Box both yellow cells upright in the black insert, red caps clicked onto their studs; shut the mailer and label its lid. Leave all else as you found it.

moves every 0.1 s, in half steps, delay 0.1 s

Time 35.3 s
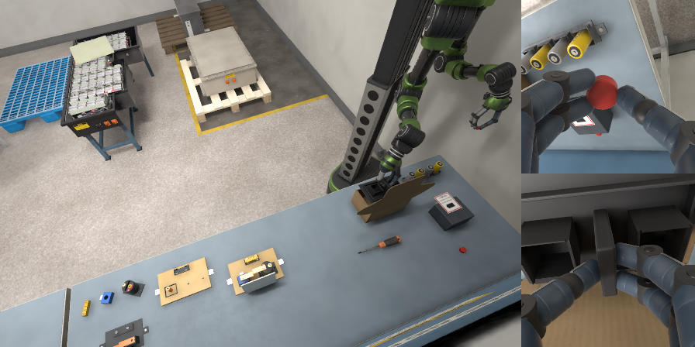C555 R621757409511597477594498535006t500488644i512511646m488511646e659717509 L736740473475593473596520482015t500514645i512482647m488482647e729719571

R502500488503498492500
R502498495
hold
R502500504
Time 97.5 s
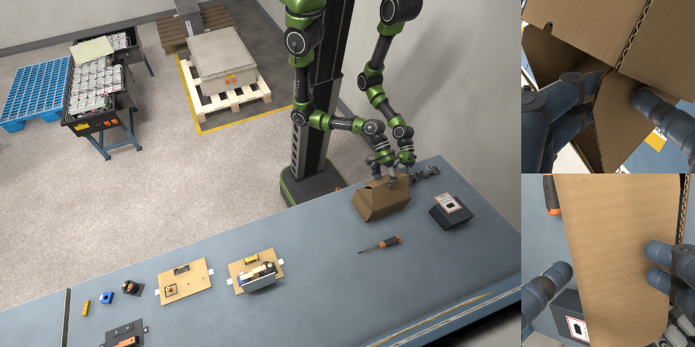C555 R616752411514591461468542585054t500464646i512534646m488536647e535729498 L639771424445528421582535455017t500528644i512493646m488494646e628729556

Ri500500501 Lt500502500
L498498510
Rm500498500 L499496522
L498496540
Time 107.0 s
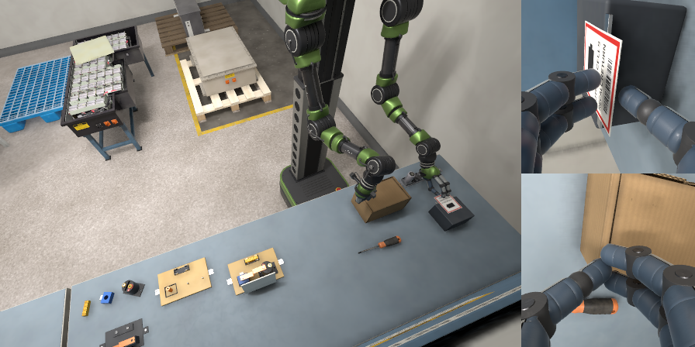C555 R594757392527594520576466555000t500494645i512504646m488503646e551719464 L692785408534534412488594532013t500516646i512487647m488486647e639728528

Lt500495500i500506500m500505500
Lt500495500i500506500m500505500
Lt500495500m500506500
Lt500499500i500502499m500501500
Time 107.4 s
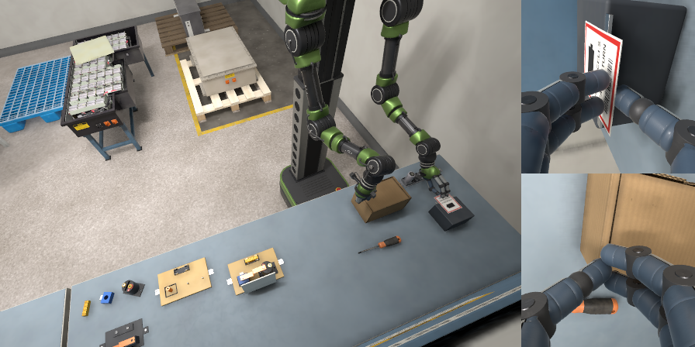C555 R594757393527594520576466555000t500494645i512504646m488503646e551719464 L692785409534534412488594532001t500511646i512493647m488491647e639728528

Lt500496498i500505497m500502498
Lt500493496i500507496m500504497
Lt500492496i500508496m500505497
hold
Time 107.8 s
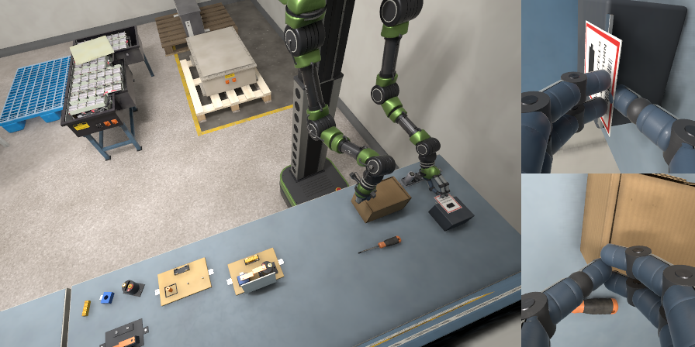C555 R594757393527594520576466555000t500494645i512504646m488503646e551719464 L692784408534534412488594532000t500509645i512494647m488493646e639728528

Li500509497m500505498
hold
hold
L494492511i500509496
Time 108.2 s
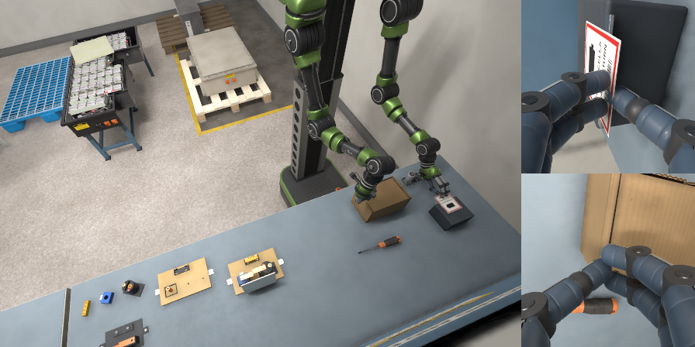C555 R594757392527594520576466555000t500494645i512504646m488503646e551719464 L692784408534534412488594532000t500508645i512494647m488494646e639728528

L490484524
L483476538
L481466547
L482454545
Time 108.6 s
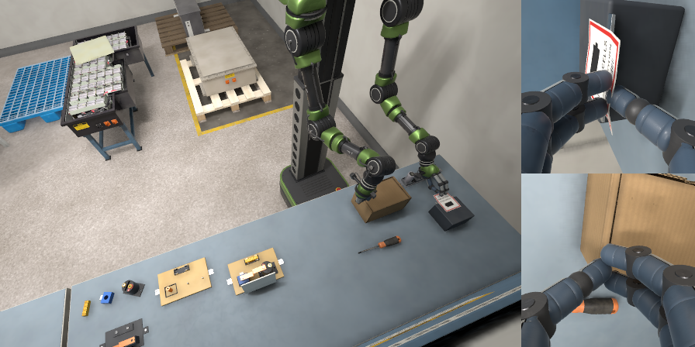C555 R594757392527594520576466555000t500494645i512504646m488503646e551719464 L691783411533534412488594532000t500507644i512495646m488494646e638728531

L483444538t500497499i500504498m500503499
L477426523
L465410509
L430402499503502501500
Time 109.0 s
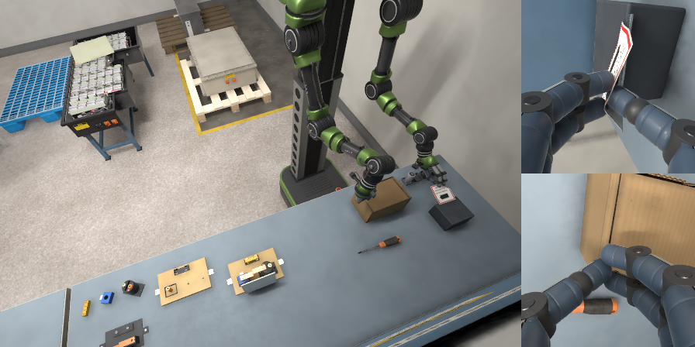C555 R594757393527594520576466555000t500494645i512504646m488503646e551719464 L688773418534534412488594532000t500507644i512496646m488494646e634729539

L397404494t500496498m500504498
L369420495504500500500t500495498i500505498m500505498
L354440495503500501500t500494498
L346464492503500501500
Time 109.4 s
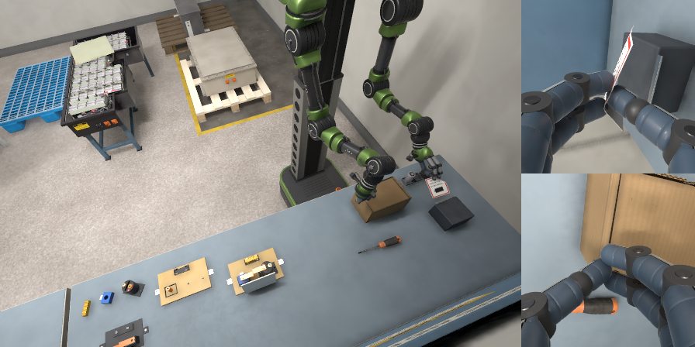C555 R594757392527594520576466555000t500494645i512504646m488503646e551719464 L672758417533536413488593534000t500507644i512496646m488494646e632729543

L344484490503502501500m500505498
L343506489503502503500
L346520490503502503500
L357530491
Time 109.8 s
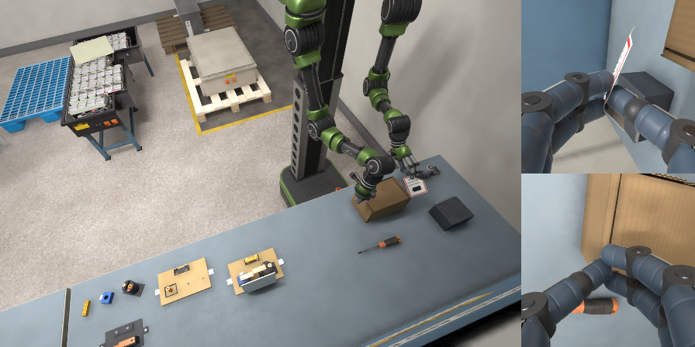C555 R594757393527594520576466555000t500494645i512504646m488503646e551719464 L646754416533538414487592536000t500507645i512496646m488494646e631729543

L375532492503500501500
L405528497t500495498
L436520497503502501500t500497499i500504499m500504499
L468512501
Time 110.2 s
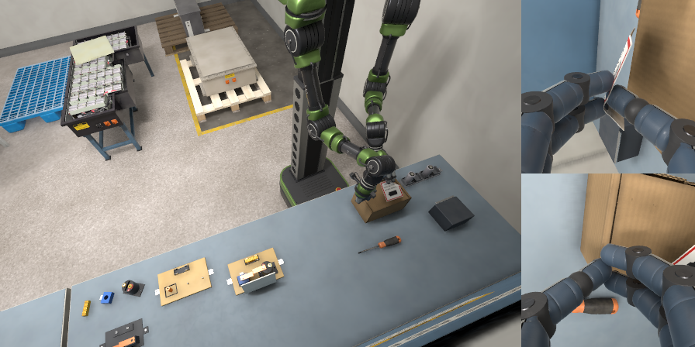C555 R594757392527594520576466555000t500494645i512504646m488503646e551719464 L623759414533540414486592537000t500507645i512496646m488494646e629729539

L487504501i500504498
hold
hold
hold
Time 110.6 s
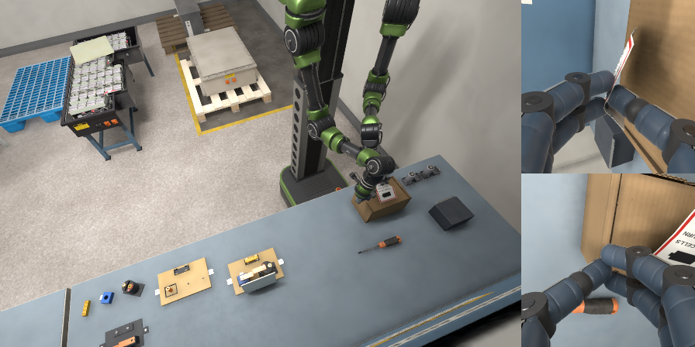C555 R594757392527594520576466555000t500494645i512504646m488503646e551719464 L619761414532541414486591538000t500508645i512496646m488494646e629729537

hold
hold
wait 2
R511502506 L502504504503500501500
R525508509 L502510504505500502500
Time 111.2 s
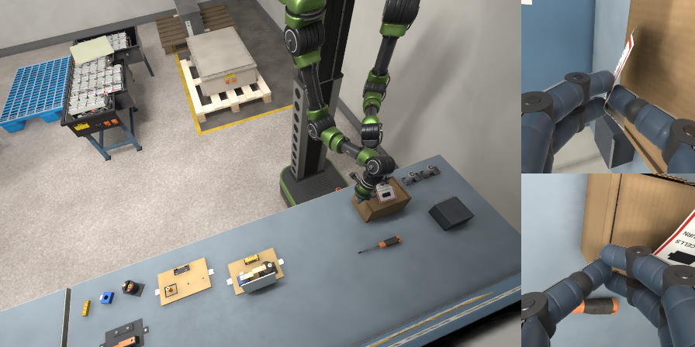C555 R594757392527594520576466555000t500494645i512504646m488503646e551719464 L619761414532541414486591538000t500508645i512496646m488494646e629729537

R554518514 L504520505510500504500
R578526519499500498500 L506528504516498506500
R599534523 L506532504518498507500
R606536524 L506532504518500507500
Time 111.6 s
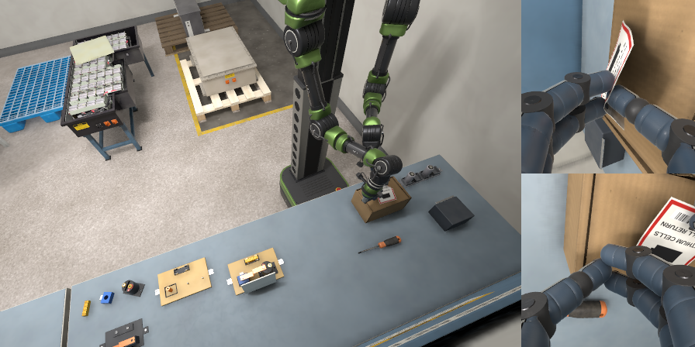C555 R604761395528594520576466555000t500494645i512503646m488503646e554718464 L620765414531547418483588544000t500508645i512496646m488494646e629729536

R603538523 L504528505516500506500
R590538523500502500500 L503520503510500504500
R562538517
R533534510
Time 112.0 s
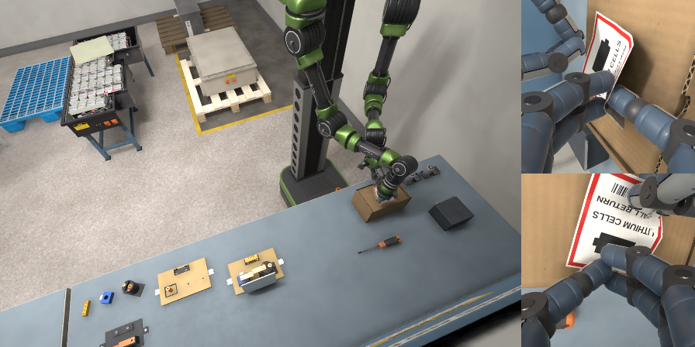C555 R621768398528594520576466555000t500494645i512504646m488503646e562715463 L621770415530555422481583552000t500508645i512496646m488494646e628729533

R510528504 L499500503
R503520501499500498500 L499500503
R500514500t500503499i500498499m500497499
R499514503t500505498i500496498m500495498
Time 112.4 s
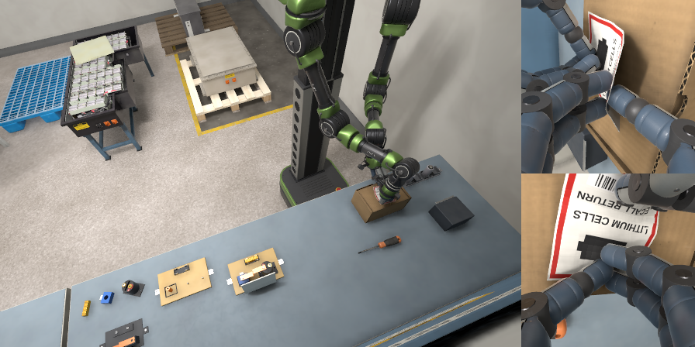C555 R624772399528594520576466555000t500495644i512504646m488503647e564714462 L620770415529556422480583552000t500508645i512495647m488495646e628729533

R498512510t500505498i500495497m500494497
R496510517
R492510523i500495498
R489510526 Lt500497498i500504499m500502499
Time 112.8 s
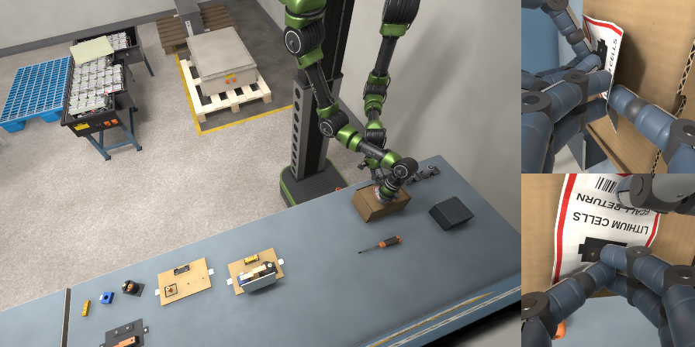C555 R623773399529594519576466555000t500497643i512503645m488503646e564714463 L621770415529556422480583552000t500508645i512495647m488495646e628729533

Lt500499500i500501500m500501500
R492510517 Lt500501500i500499500m500499500
Lt500502500i500497500m500498500
Lt500503500i500496500m500497500
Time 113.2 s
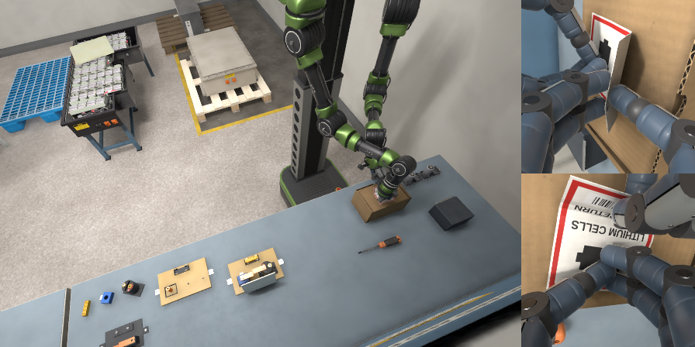C555 R623773401529594519576466555000t500497643i512503646m488503646e562716465 L621770415529556422480583552000t500509646i512495647m488493647e628729533

Lt500504500i500495500m500496500
Lt500507500i500492500m500493500
Lt500507500
Lt500506500
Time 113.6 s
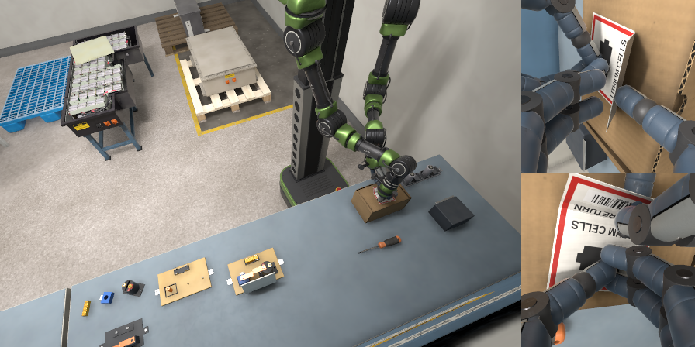C555 R623773401529594519576466555000t500497643i512504646m488503646e562716465 L621770415530556422480583552009t500515645i512488647m488488646e628729533

Lt500505500
Lt500503500m500499500
L499500503
L496500506t500501500
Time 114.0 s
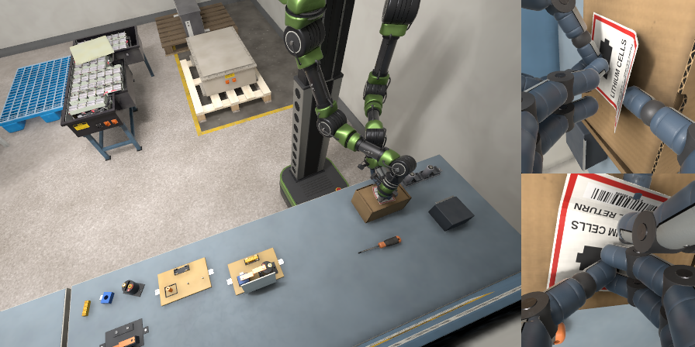C555 R623773401529594519576466555000t500497643i512504646m488503646e562716465 L621770415529556422481583552017t500519645i512485647m488486647e628729533

L495500509
L496500510t500500501
L495500513t500499501
hold
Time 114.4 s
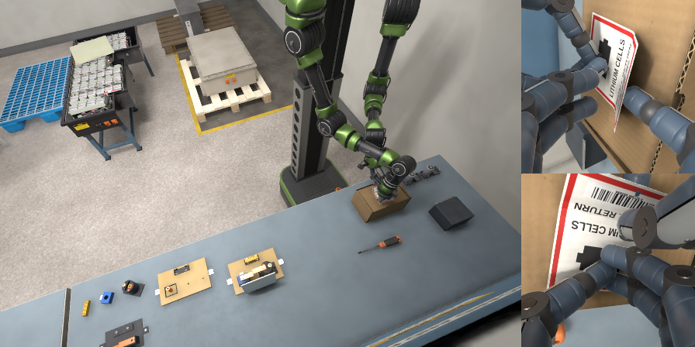C555 R623773401529594519576466555000t500497643i512504646m488503646e562716465 L620770415530556422480583552017t500519646i512485647m488485647e628729533

L497498512
L496498510t500499499
L496498510
L496498510
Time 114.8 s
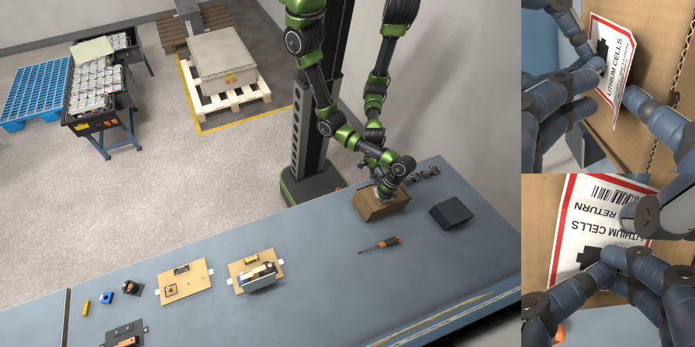C555 R623773401529594519576465555000t500497643i512504646m488503646e562716465 L620770416530555422480583552016t500518646i512485647m488485647e628729534

L496498510t500498499
L496498510
L496498510t500498498
L496498510
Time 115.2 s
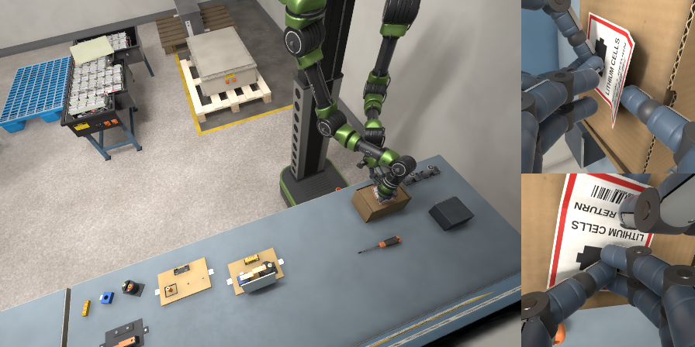C555 R623773401529594519576466555000t500497643i512504646m488503646e562716465 L620770417530555422480583552016t500518646i512485647m488485647e628729535

L496498510
hold
L496498510t500498499
L499498507
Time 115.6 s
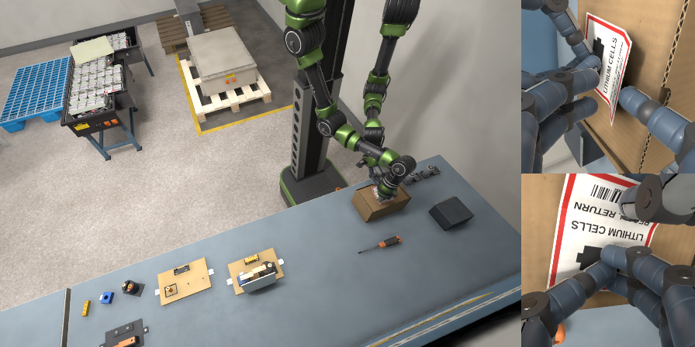C555 R623773402529594519576466555000t500497643i512504646m488503646e562716465 L619770418529556422481583552014t500516644i512485647m488485647e629729535

L500498504t500500501
L500498504
L498500505
L497500508
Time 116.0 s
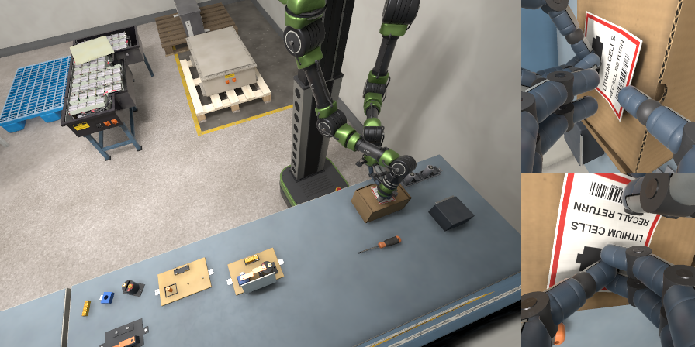C555 R623773402529594519576466555000t500497643i512504646m488503646e562716465 L619770419529556422480583552014t500516645i512485647m488485647e629729536

L496500510
L495498513
hold
hold
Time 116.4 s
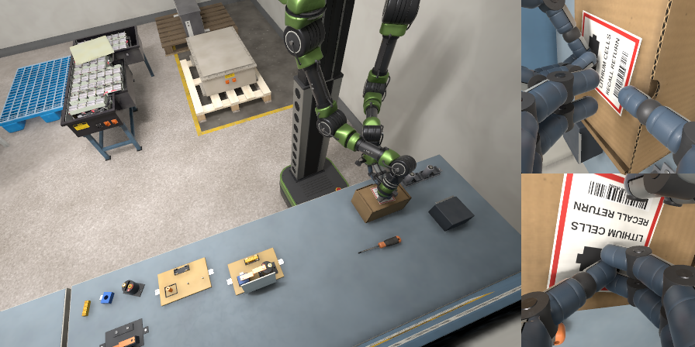C555 R623773402529594519576466555000t500497643i512504646m488503646e562716465 L618770420530556422480583552014t500516645i512485647m488485647e629729537

hold
hold
L495494513
R496508506 L489488526497500499500
R495508513 L482476545495500498500
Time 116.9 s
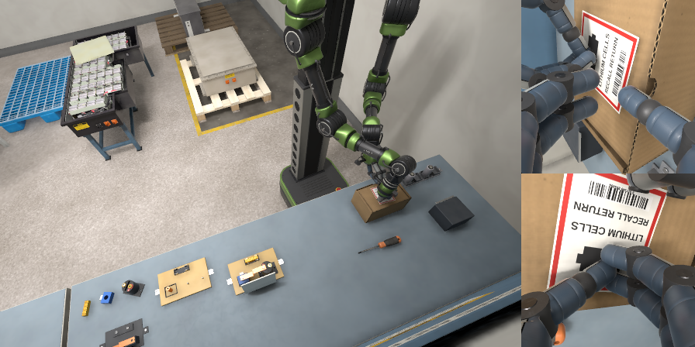C555 R623773402529594519576466555000t500497643i512504646m488503646e562716465 L618769422529556422480583552014t500516645i512485647m488485647e629729538

R492508521 L479466557492500497500t500504500i500496500m500495500
R487508531 L473454570490500496500t500512500i500487500m500487500
R485508537 L471446575488500497500t500520500i500480500m500479500
R483508538 L474452566490500496500t500519500i500481500m500481500
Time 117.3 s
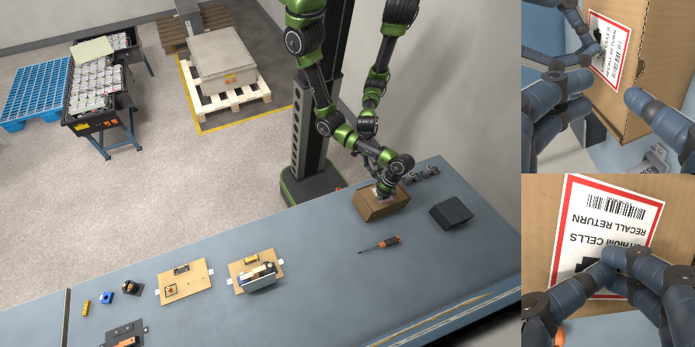C555 R622773404529594519576466555000t500497643i512504646m488503646e561717467 L614763431530551420482586548028t500523646i512478647m488478647e632730546

R483508538 L482464549492500497500t500512500
R483508538 L489480526
R485508537
R486506534
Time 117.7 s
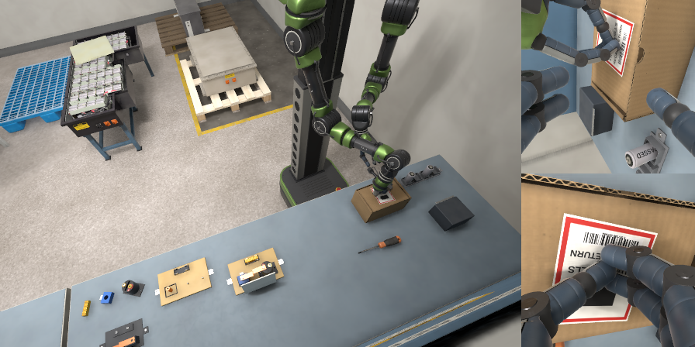C555 R620773410529594519576466555000t500497643i512504646m488503646e558720471 L611757439531547418483588544059t500539646i512463647m488463647e635729553

R487506530
R490506522
hold
hold
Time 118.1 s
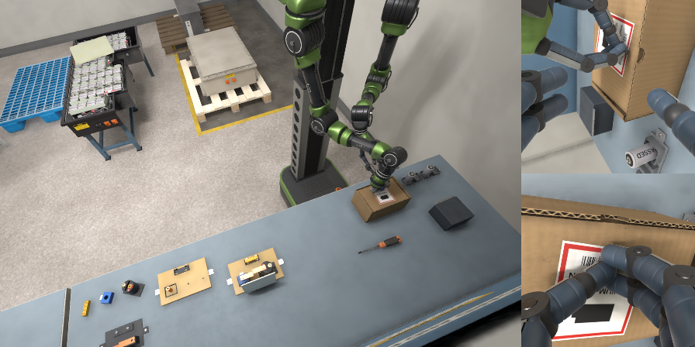C555 R618773414529594519576466555000t500497643i512504646m488503646e556722475 L611757439531547418483588544059t500539646i512463647m488462647e636729553

hold
hold
R496498506503494501500 L507496506t500508500i500492500m500492500
R495486504503488501500 L515490511t500510500i500490500m500490500
R494464502500478500500 L531482522t500509500i500491500m500491500
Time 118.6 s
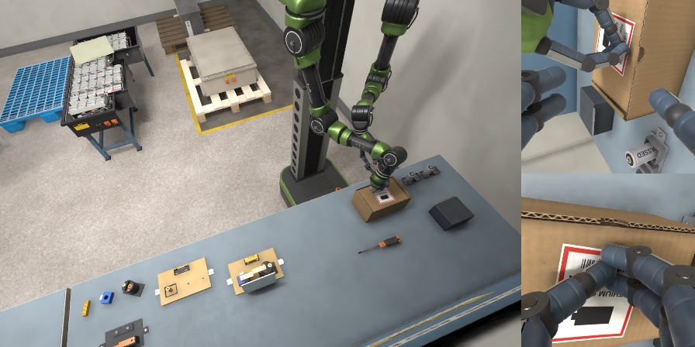C555 R618773414528594520575465556000t500497643i512503646m488503646e556722475 L612757440531547418483588544066t500542646i512459647m488459647e636729553

R488440498500470500500i500496498m500495498 L545474529
R459424489500464500500t500492501i500507501m500507501 L554470536
R427418481500462500500t500471504i500525503m500525503 L557468537
R393424469500460500500t500458502i500539501m500539501 L545474529
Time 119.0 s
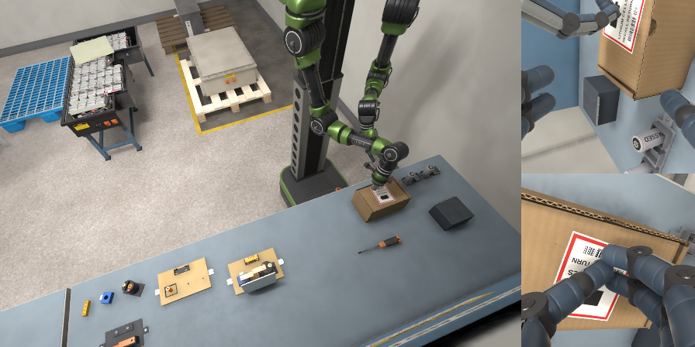C555 R614763413524594525564465568000t500493644i512506646m488506646e555722474 L620753444531547418483588544079t500549646i512453647m488452647e638728559

R376436464500460500500t500466501 L530482520
R380450464500462500500t500478498i500525498m500525498 L515490511
R395462469500468500500
R423474476500476500500
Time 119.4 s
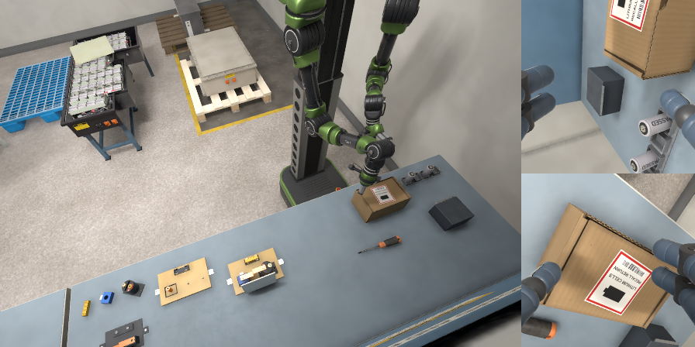C555 R594753407518594530547465581073t500453646i512543647m488543647e549723473 L625750447531547418483588544079t500549646i512452647m488452647e638727565

R448482485499484503500
R473490494
hold
R496498502500498500500
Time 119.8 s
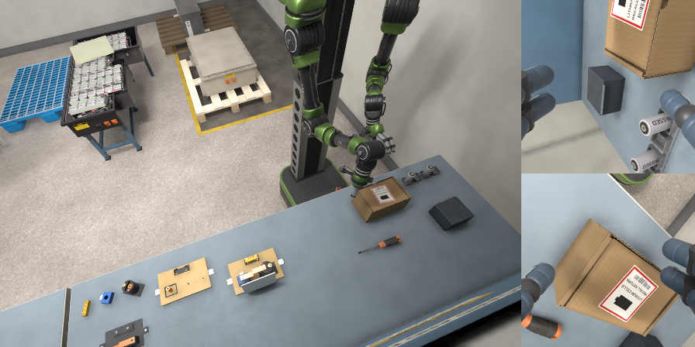C555 R585750404515594531539466585080t500451645i512548646m488547647e546724473 L625750447531547418483588544079t500549646i512452647m488452647e638727565

R499500503
hold
hold
hold
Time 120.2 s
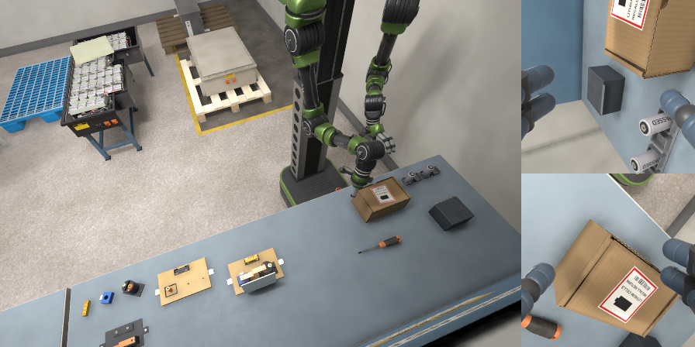C555 R585750405515594531539465586080t500451645i512548646m488547647e545724473 L625750447531547418483588544079t500549646i512452647m488452647e638727565

hold
hold
hold
hold
